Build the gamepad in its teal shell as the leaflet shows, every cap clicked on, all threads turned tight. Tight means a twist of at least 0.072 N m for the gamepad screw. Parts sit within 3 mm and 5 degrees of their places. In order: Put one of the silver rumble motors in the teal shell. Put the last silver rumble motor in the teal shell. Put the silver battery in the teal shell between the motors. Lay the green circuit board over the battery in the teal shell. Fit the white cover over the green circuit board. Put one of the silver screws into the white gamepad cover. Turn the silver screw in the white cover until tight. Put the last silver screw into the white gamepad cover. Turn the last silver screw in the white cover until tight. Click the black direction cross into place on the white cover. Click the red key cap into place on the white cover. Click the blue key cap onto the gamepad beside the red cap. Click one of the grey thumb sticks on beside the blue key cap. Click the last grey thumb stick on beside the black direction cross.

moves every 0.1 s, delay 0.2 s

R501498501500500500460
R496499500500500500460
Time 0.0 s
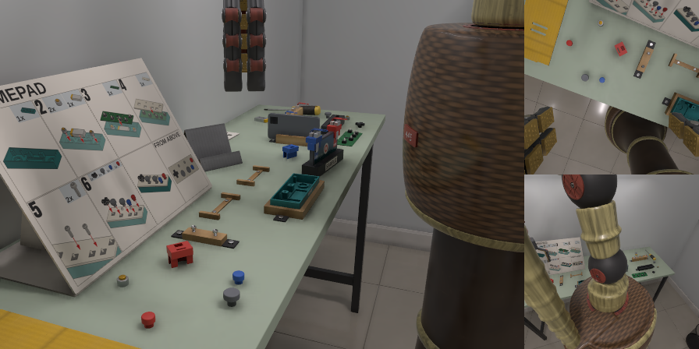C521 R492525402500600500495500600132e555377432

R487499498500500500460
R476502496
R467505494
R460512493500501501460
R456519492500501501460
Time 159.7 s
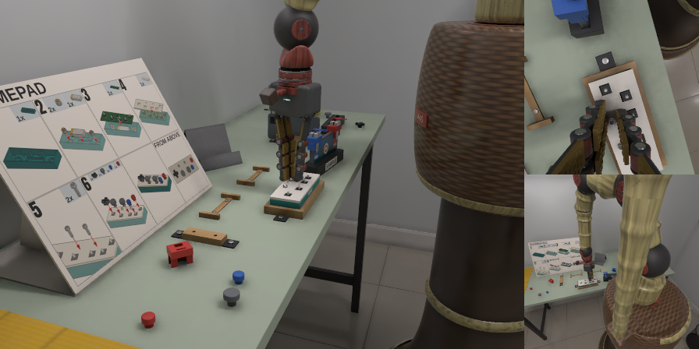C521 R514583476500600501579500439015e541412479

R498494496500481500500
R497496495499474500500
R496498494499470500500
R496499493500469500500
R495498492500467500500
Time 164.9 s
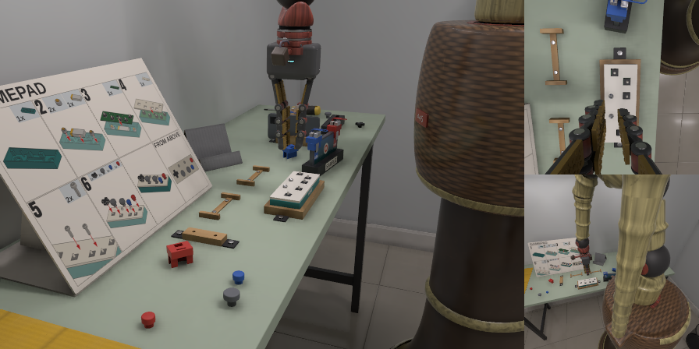C521 R515560477500600500595500470016e555394482

R527486560501493499500
R527494562501493499500
R527498562501493499500
R527499563501493500500
R528500563501494500500
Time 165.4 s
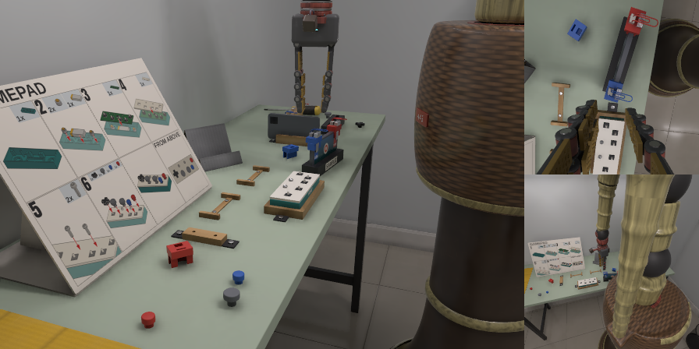C521 R528552508500600500598500482036e565386502

R529500563501494499500
R528499563501493499500
R528499562501493499500
R528500562502493500500
R528500562502493500500
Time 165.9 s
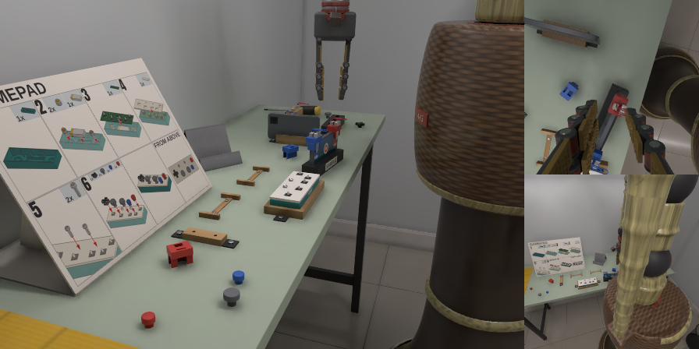C521 R543552540500600499600500494036e574385522

R528499562501493499500
R528499562501493499500
R527499563502494499500
R528501561502494499500
R527504561501493499500
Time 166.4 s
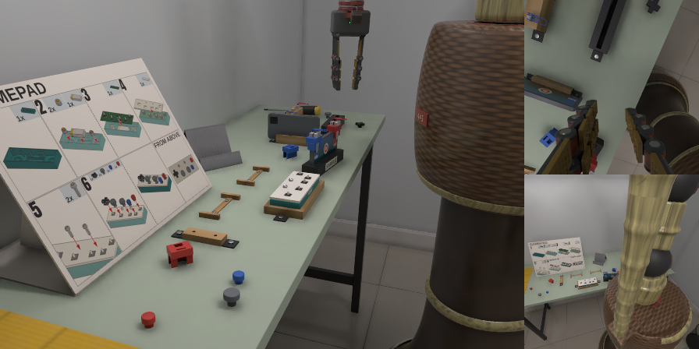C521 R557553573499600499600501506036e584388541

R527509560501493500500
R526520557501493500500
R524531552502493499500
R519539541502494499500
R514542529502495500500
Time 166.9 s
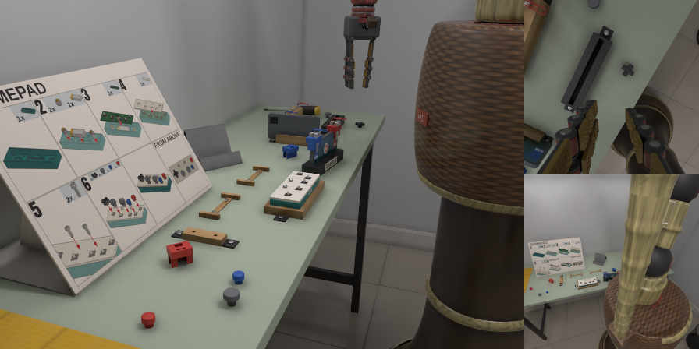C521 R571561603500600499598501519036e592399560

R509539516501496500500
R505532507501496500500
R502521502
R501512500
R501505500
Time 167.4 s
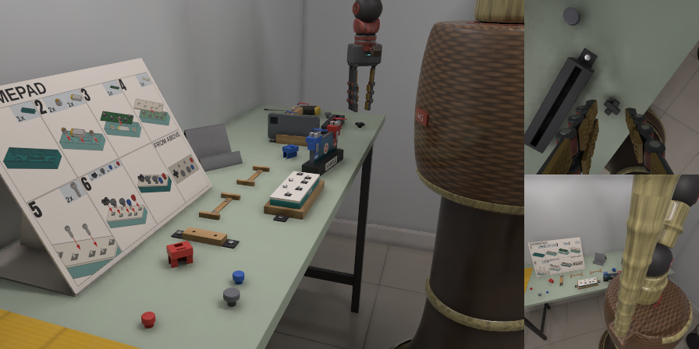C521 R575579612500600499597500526036e591415572

R502503498
R501501499
hold
hold
hold
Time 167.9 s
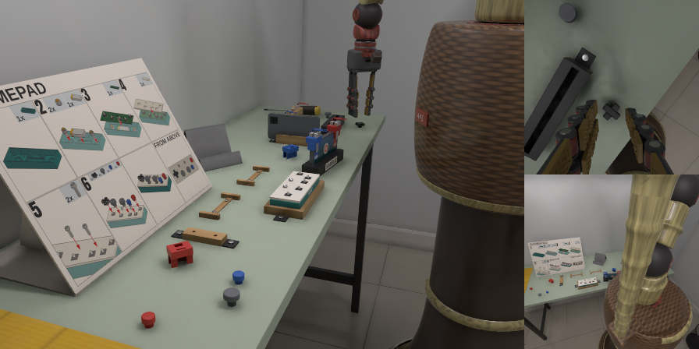C521 R575581612500600500597500526036e591416573

hold
hold
R501498497
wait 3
R502506497
R502513495500499500500
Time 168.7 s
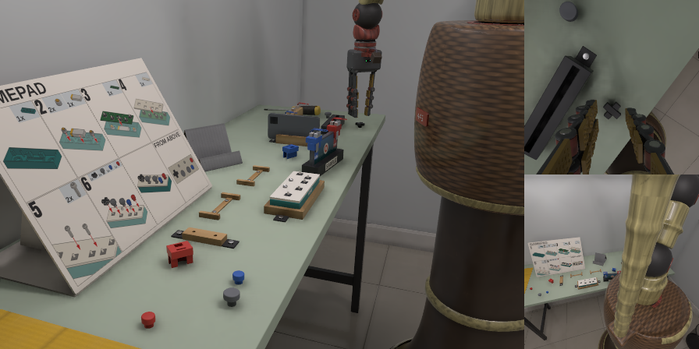C521 R575581612500600500597500526036e591416572

R502514496
R501509499
R501505499
R501503499
R501501499
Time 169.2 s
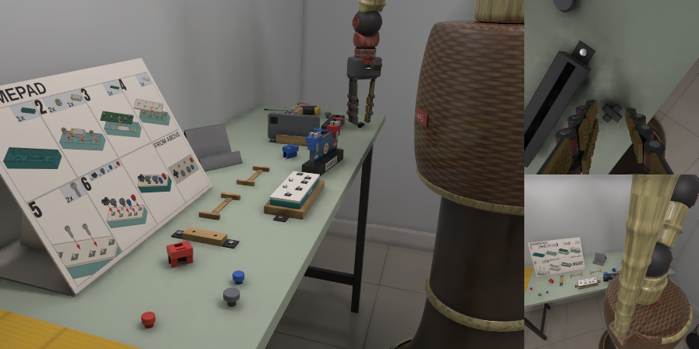C521 R576587611500600500596500527036e590421574

R501500499
hold
R501499499501500500464
hold
R501498499500500500500
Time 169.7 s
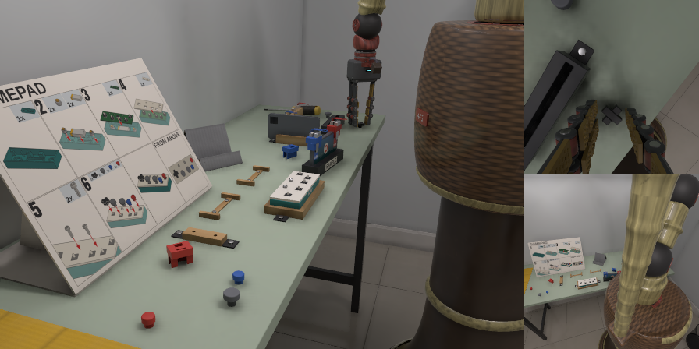C521 R576588611500600500596500527036e590422575

hold
hold
hold
hold
hold
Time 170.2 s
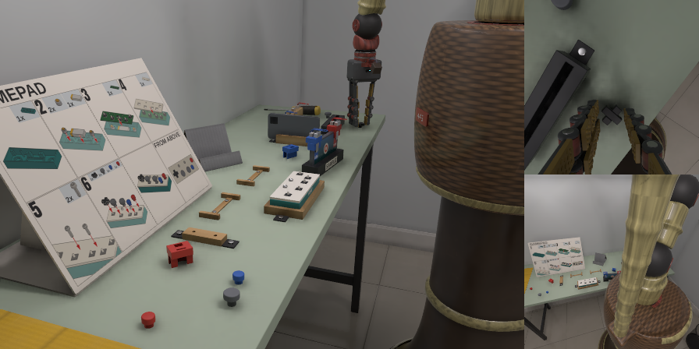C521 R576588611500600500596500527027e590422575

hold
hold
hold
hold
R501489499
R500478498
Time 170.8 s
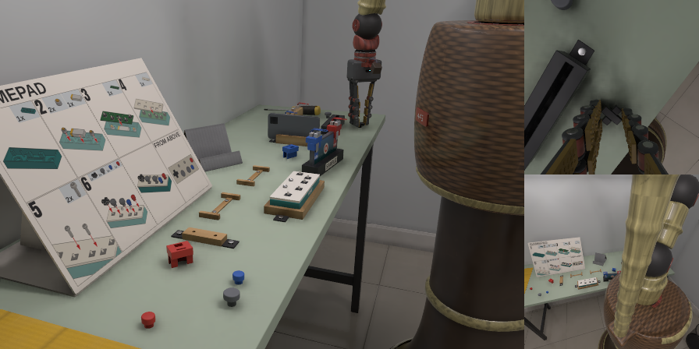C521 R576588610500600500596500527026e590422575

R498467494
R495461486500499500500
R490459472
R485461460
R482466451499499500500
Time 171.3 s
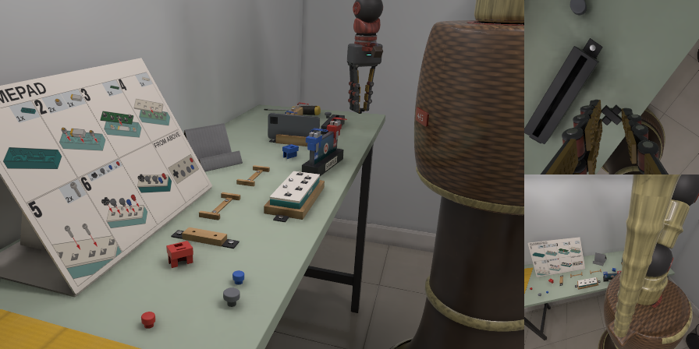C521 R573572605500600501596500528026e590407565

R480471447499498500500
R479477444
R478481443499498500500
R478483442
R478485441
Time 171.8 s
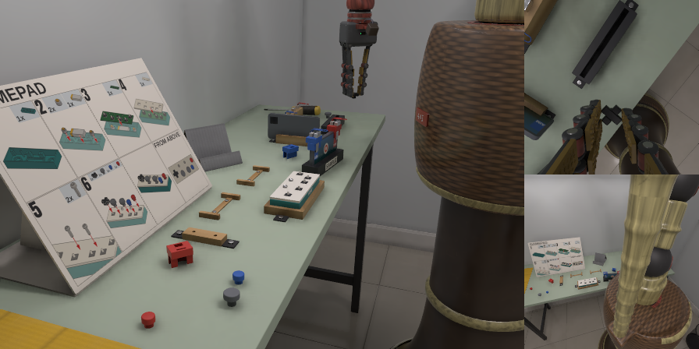C521 R561558577500600502595499530026e584392545

R478488441498499500500
R478490441498498500500
R478492440
R478493440499499501500
R478495440499498501500
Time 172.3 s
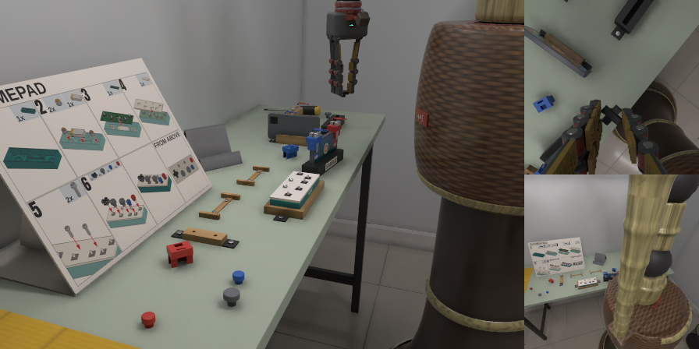C521 R548552547501600501595499532026e576385525

R477496440
R477498440
R477499440498499501500
R477501440498498501500
R476503440
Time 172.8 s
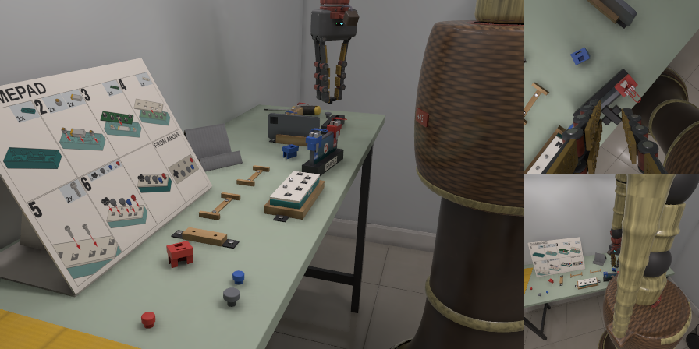C521 R535551516500600502594499534026e569384506

R477506441499499500500
R478508441499498500500
R477510441
R477513442
R478518444498499500500
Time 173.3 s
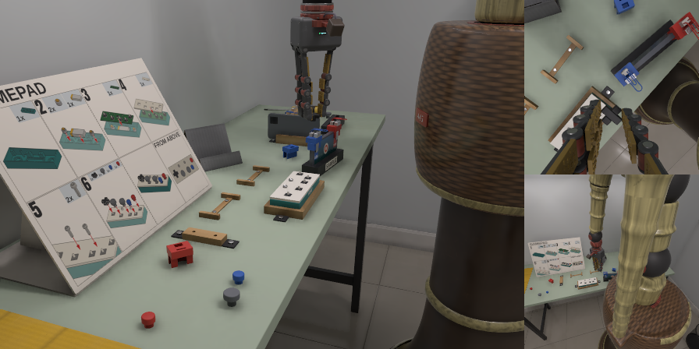C521 R522555485500600502593499537026e561388487

R479522446498498500500
R482526453
R485528462499499501500
R491527475
R496525487499499501500
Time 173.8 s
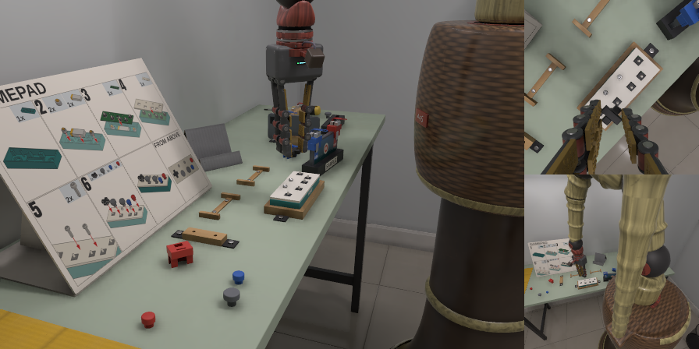C521 R511567459501600502592499539026e550401470

R499518496
R500511499
R500505500
R501503501
hold
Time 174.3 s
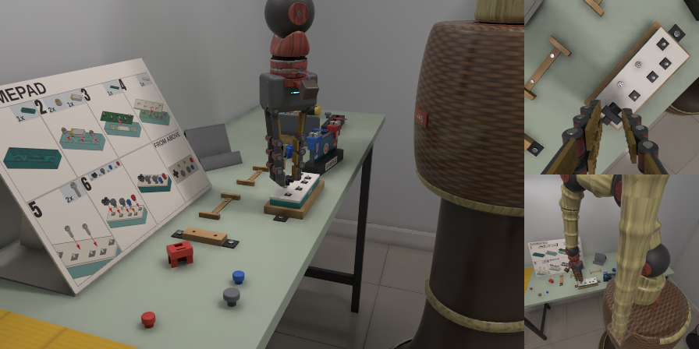C521 R510576456500600501592499540026e546409466

R501499501
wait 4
R501499502
R501499503
hold
hold
hold
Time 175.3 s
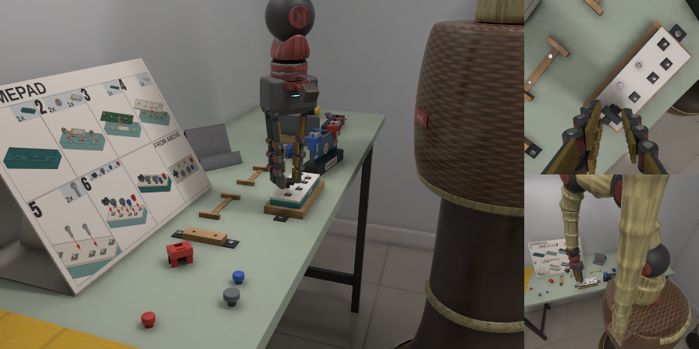C521 R510577456500600501592500540026e545409467

R502500500
R503503499500499500500
R503504499
R502504500
R501503501
R501502502
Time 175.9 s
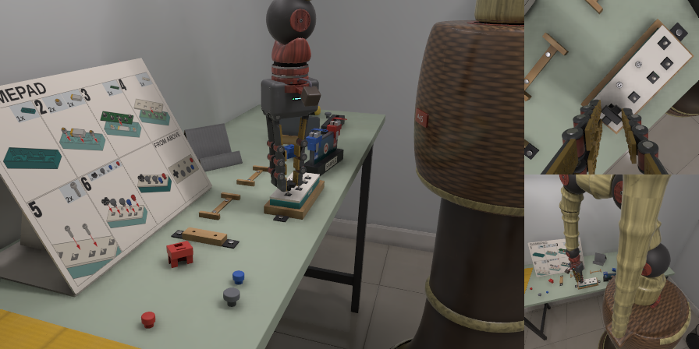C521 R510578456500600501591499540026e545411466

hold
R501499501
hold
hold
R501502501
R501505501
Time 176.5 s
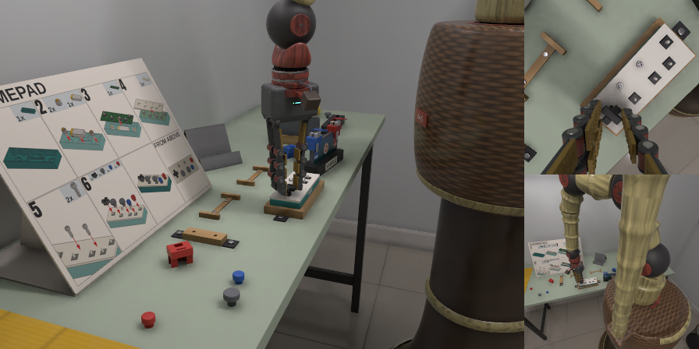C521 R510580456500600501591499540026e544412466

R501506501
R501508501
R501509501
R502508501
R502503501
